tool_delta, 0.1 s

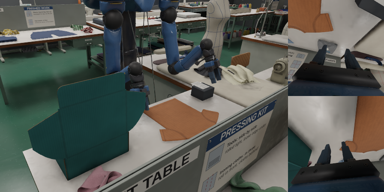R 14 613 1024, 22 93 -29, 80 0 61, 37. L 461 522 1246, 34 89 -31, 68 0 74, 58. Base. Camera 724, 1 46 89, 100 -3 0

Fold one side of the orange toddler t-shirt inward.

R518515501499505500500 L508454508502504502492 B500500500
